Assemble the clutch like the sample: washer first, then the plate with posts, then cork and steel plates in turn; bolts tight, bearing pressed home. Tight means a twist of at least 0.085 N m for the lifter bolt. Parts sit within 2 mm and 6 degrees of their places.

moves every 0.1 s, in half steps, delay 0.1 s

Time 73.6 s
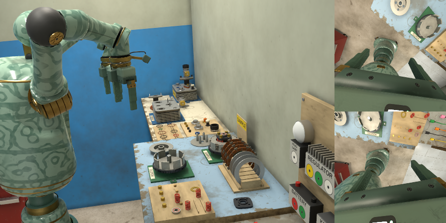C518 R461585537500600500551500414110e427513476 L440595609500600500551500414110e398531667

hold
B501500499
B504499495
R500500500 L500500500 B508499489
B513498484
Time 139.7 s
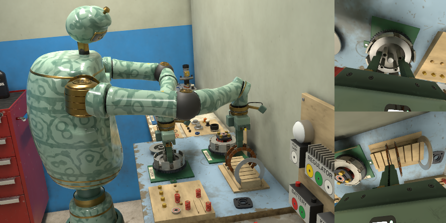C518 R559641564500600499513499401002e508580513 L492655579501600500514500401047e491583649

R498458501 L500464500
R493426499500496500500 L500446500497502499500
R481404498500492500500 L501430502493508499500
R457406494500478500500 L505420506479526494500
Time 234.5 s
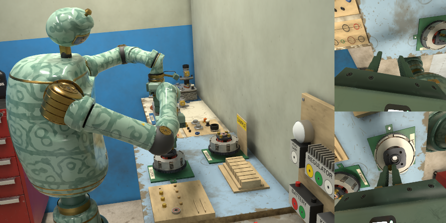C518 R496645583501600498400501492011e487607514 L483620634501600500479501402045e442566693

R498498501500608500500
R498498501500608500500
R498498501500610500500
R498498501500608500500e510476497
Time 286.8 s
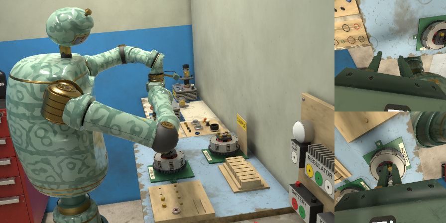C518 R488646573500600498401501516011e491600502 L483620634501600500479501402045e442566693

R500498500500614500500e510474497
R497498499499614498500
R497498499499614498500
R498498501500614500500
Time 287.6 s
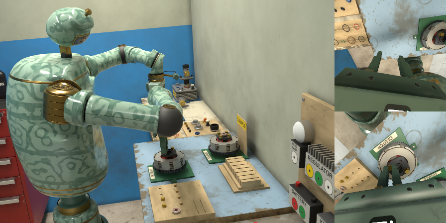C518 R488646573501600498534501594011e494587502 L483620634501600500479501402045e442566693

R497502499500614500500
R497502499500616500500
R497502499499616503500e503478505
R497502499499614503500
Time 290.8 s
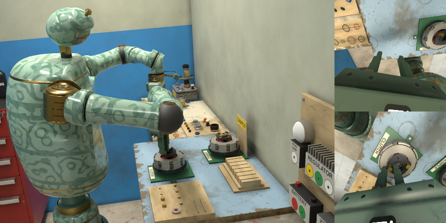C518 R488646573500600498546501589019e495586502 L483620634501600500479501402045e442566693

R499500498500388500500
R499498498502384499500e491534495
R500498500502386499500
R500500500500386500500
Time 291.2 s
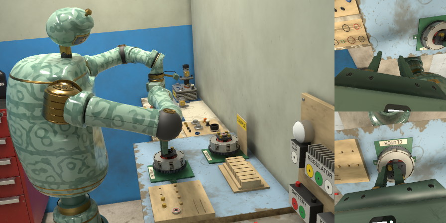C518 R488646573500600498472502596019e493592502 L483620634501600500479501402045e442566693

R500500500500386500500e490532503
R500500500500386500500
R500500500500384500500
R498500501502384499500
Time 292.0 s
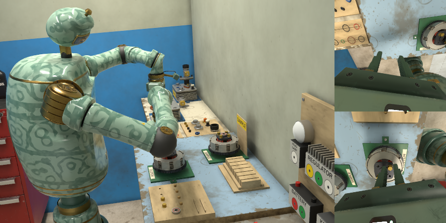C518 R488646573500600499409500459019e488605503 L483620634501600500479501402045e442566693

R500498500500514500500
R499498498500552500500
R499498498500590500500
R499498498500608500500
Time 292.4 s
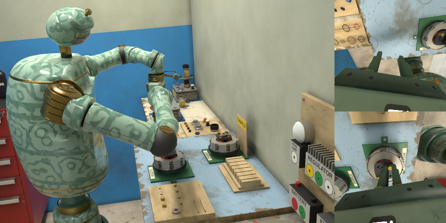C518 R488646573500600499406500467011e489603503 L483620634501600500479501402045e442566693

R499498498498614501500e511472499
R499498498498614501500
R497498499498612501500
R497498499500612500500
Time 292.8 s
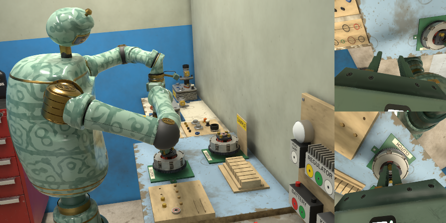C518 R488646573500600499417501555011e492597502 L483620634501600500479501402045e442566693

R497500499500612500500
R497500499498612501500e508474503
R496500500498612501500
R496500500500610500500
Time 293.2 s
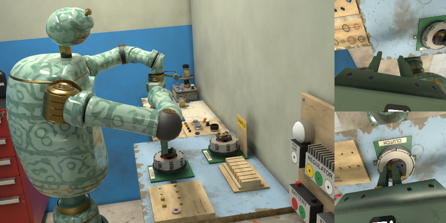C518 R489646573501600499487502599011e494590502 L483620634501600500479501402045e442566693

R496500502500612500500
R496500502501612502500
R496502502501610502500e504480503
R496502502501612502500
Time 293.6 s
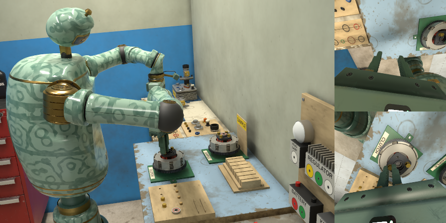C518 R488646573501600498565501576011e495584502 L483620634501600500479501402045e442566693

R496502502500612500500
R496502502500612500500
R496502502501612502500
R499502503501612502500
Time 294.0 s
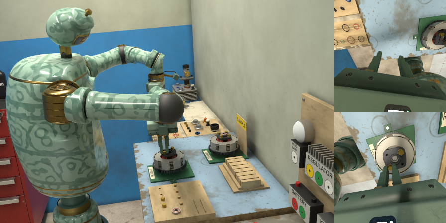C518 R488646572501600498600499501011e496578503 L483620634501600500479501402045e442566693

R499502503500606500500e501480506
R501502502500586500500
R501502502500560500500
R501502502500532500500
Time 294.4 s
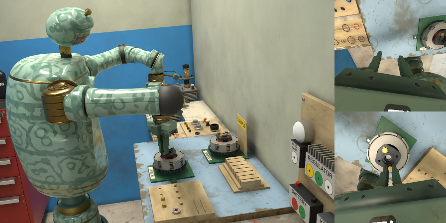C518 R488646572501600498573498432011e496572504 L483620634501600500479501402045e442566693

hold
hold
R500500500
hold
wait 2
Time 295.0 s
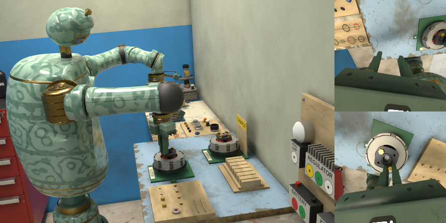C518 R488646573501600498562498422011e496571505 L483620634501600500479501402045e442566693

R500500500500500500510
R500500500500500500508
hold
hold
hold
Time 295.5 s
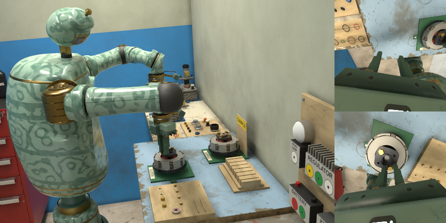C518 R488646573501600498562498422019e496571505 L483620634501600500479501402045e442566693

R500486500
R499472498
R499468489500492500500
R498470474500478500500
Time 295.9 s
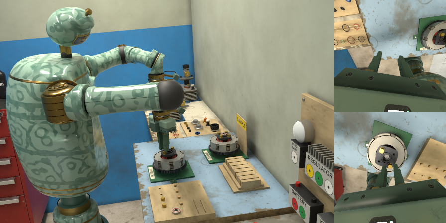C518 R488642572501600498563498422019e496569505 L483620634501600500479501402045e442566693

R500486445500454500500
R498504414500432500505
R495520395500418500500
R495528389500410500500
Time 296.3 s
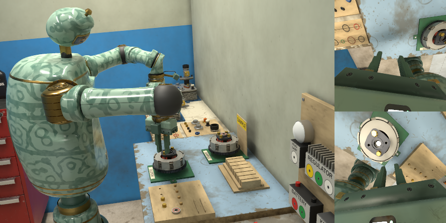C518 R488641558501600499588499453024e495569492 L483620634501600500479500402045e442566693

R495534389499408498500
R495536391497412499500
R496536393497414499500
R496536402497420499500
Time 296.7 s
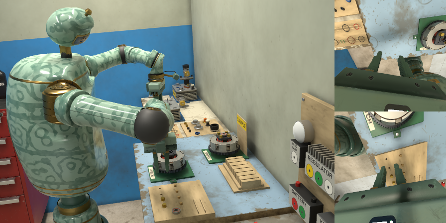C518 R486648534501600499598500519024e485578467 L483620634501600500479500402045e442566693

R496530424497438499500
R497522448497456499500
R498518470498472501500
R499514485500486500500
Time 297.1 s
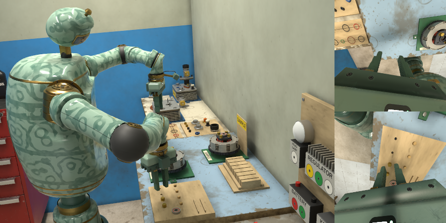C518 R485654519501600498581501558024e472582452 L483620634501600500479501402045e442566693

R501506493
hold
hold
hold
hold
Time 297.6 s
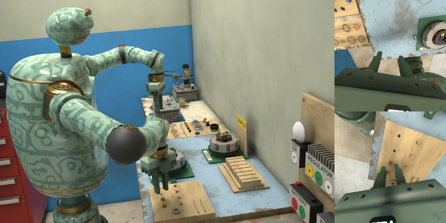C518 R485656518501600498579500561024e470583450 L483620634501600500479501402045e442566693

R500510500
R501522502
R499528503
R501528502
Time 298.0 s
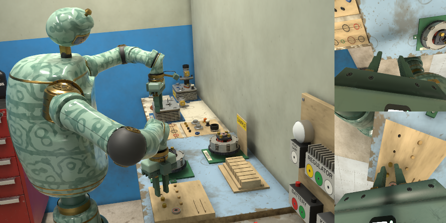C518 R485658518501600498579501561024e470584451 L483620634501600500479501402045e442566693

R500522500
R499514498
hold
hold
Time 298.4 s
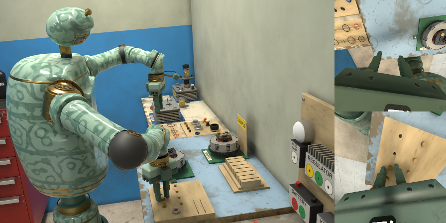C518 R485663518501600498579501561024e471587452 L483620634501600500479501402045e442566693

hold
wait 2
R498500501500500500476
hold
hold
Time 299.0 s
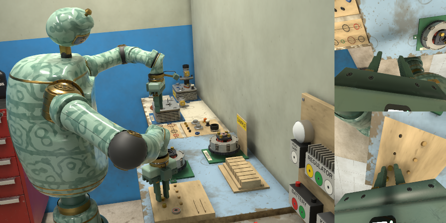C518 R485663518501600498579500561011e471587452 L483620634501600500479501402045e442566693

hold
R500490500
R500474500
R499458503500494500500
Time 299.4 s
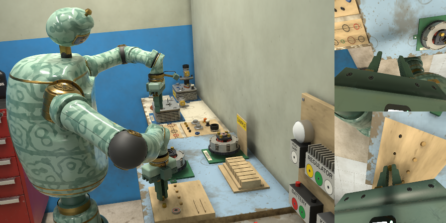C518 R485662518501600498579500561011e471586451 L483620634501600500479501402045e442566693

R499446512500484500500
R499444534498460501500
R500446560498426501500
R501452580498402501500
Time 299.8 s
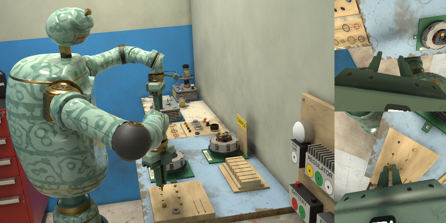C518 R485651523501600498563501578011e473582453 L483620634501600501479501402045e442566693

R500460587501394502500
R500466587501392502500
R500468587500390500500
R501472589502390499500
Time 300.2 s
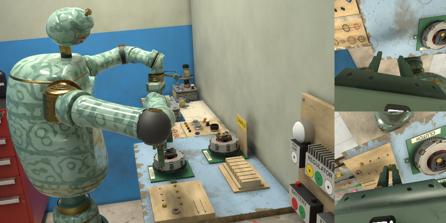C518 R486643540500600498497502600011e486580469 L483620634501600501479501402045e442566693

R501474589501390502500
R500476587500390500500
R500478587502388499500e515522586
R500486587503390501500e507532583
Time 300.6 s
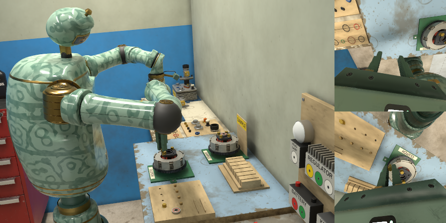C518 R487637562501600497417502556011e493580489 L483620634501600501479501402045e442566693

R500494582503394501500e502532581
R500506569502414499500e496536569
R501520547502442499500
R500526522502468499500
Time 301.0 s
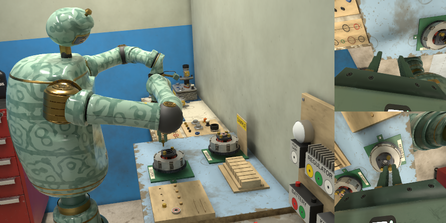C518 R487636578500600498401500488011e495587506 L483620634501600500479501402045e442566693

R501522506
R500514500
hold
hold
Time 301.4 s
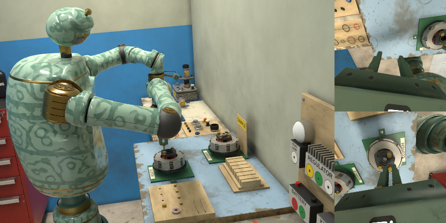C518 R488641580500600499402500479011e493592509 L483620634501600500479501402045e442566693

hold
hold
hold
R500500500
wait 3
R498500501
R497502504
R498506505
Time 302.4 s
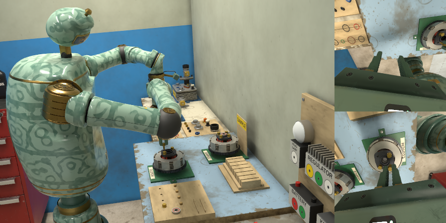C518 R488641580501600499402500479011e493593509 L483620634501600500479501402045e442566693

R498508505
R497508504
R498508501
R498508501
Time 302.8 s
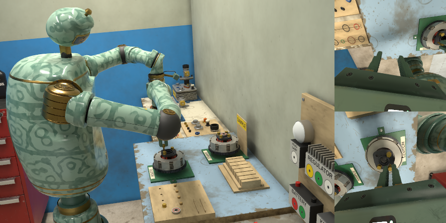C518 R488643581501600498402500479011e493594510 L483620634501600500479501402045e442566693

R498510501
R500510500
R499508498
R499506498
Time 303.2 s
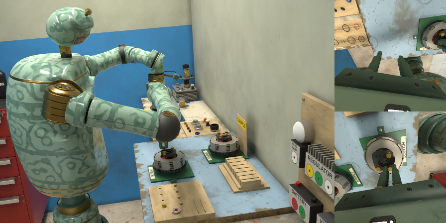C518 R487645581500600498402500479011e492596510 L483620634501600500479501402045e442566693

R500506500
R500504500
hold
hold
R498502501499546498500
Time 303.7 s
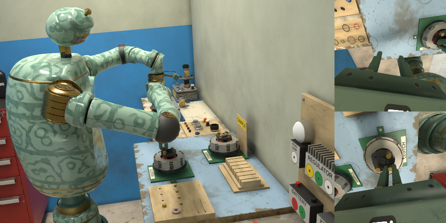C518 R487646581500600499402500479011e492596510 L483620634501600500479501402045e442566693

R498500501497594499500
R498500501500610500500
R497500499500612500500e506476499
R497500499500612500500
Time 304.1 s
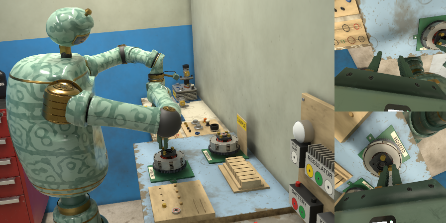C518 R487646581501600498406502534011e493591511 L483620634501600500479501402045e442566693

R498500501500612500500
R498500501500612500500
R497500499500612500500
R497500499500612500500
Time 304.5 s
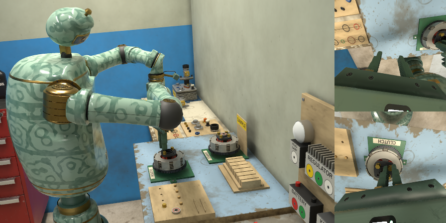C518 R487646581501600498464502593011e495585511 L483620634501600500479501402045e442566693

R497500499498612501500
R496500500498612501500
R496500500500612500500
R496500497500612500500e502476504
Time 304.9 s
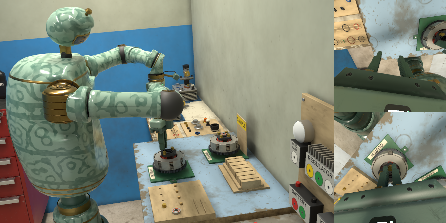C518 R487646581501600498536501593011e496578512 L483620634501600500479501402045e442566693

R496500497499612503500
R496500497499610503500
R496500497498612501500
R496500497498612501500
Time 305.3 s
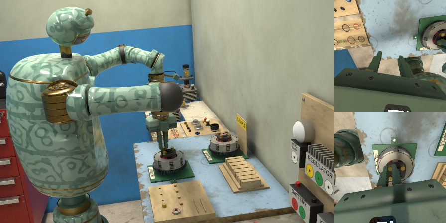C518 R488646581501600498597499524011e496572513 L483620634501600500479501402045e442566693

R496500495498610501500
R496500495498610501500
R496500495498612501500
R496500497500612500500
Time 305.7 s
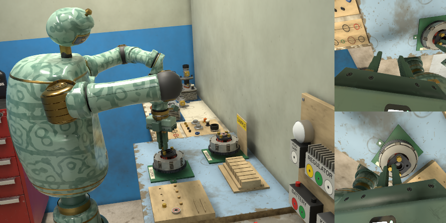C518 R488645581501600498582498443011e495564515 L483620634501600500479501402045e442566693

R496502497500612500500
R496502497498612501500
R496502497498604501500
R496502497498564501500
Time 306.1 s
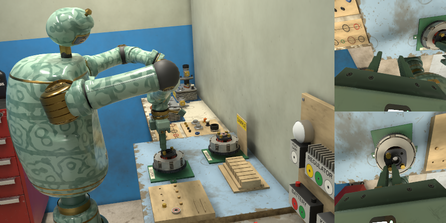C518 R488645581501600498511498401011e494556519 L483620634501600500479501402045e442566693

R496502495498522501500
hold
hold
R496500497498496501510
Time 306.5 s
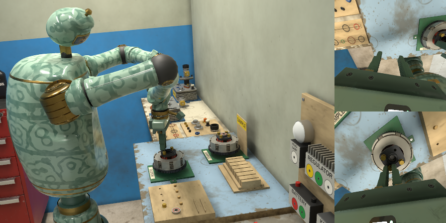C518 R488645581501600498482499402011e493554520 L483620634501600500479501402045e442566693

R497498499498486501508
R497498499500446500500
R500498500500406500500
R500498500500388500500
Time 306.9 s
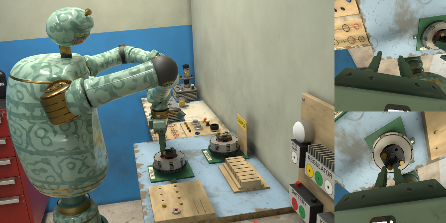C518 R487645581501600498500498400019e494555519 L483620634501600500479501402045e442566693

R500500500500384500500
R497500499500384500500
R498500501500386500500e505542488
R498500501500386500500
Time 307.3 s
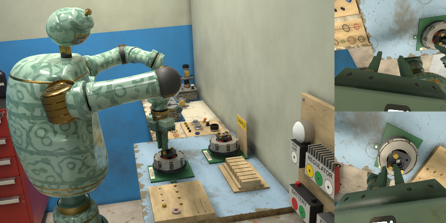C518 R487645581501600498568498427019e495563516 L483620634501600500479501402045e442566693

R500500500500386500500
R500498500500384500500
R500498500500386500500
R500498500500386500500
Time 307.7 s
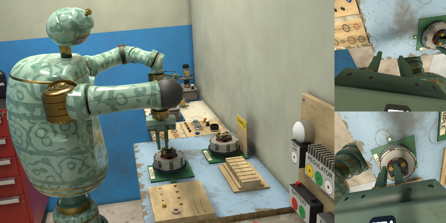C518 R487645581501600498599500517019e496571513 L483620634501600500479501402045e442566693

R500500500500386500500
R500500500500386500500
R500500500500386500500
R500498500500386500500e496536493
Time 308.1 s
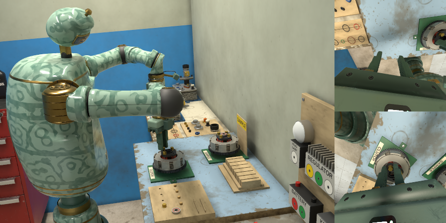C518 R487645581500600498551502586019e496578512 L483620634501600500479501402045e442566693

R500498500502386499500
R500500500502384499500
R500500500500386500500
R502500499500386500500
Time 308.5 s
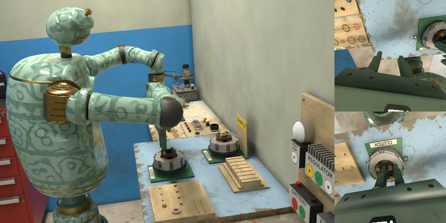C518 R487645581501600498478502597019e495585511 L483620634501600500479501402045e442566693

R500500500500386500500
R500500500500386500500e491536500
R500500500500384500500
R499500498500386500500
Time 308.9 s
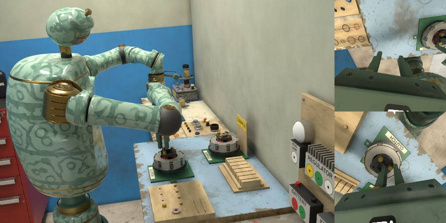C518 R487645581501600498407501536019e493592511 L483620634501600500479501402045e442566693

R499500498500394500500
R498500501500434500500
R498500501500476500488
R499500498500500500500
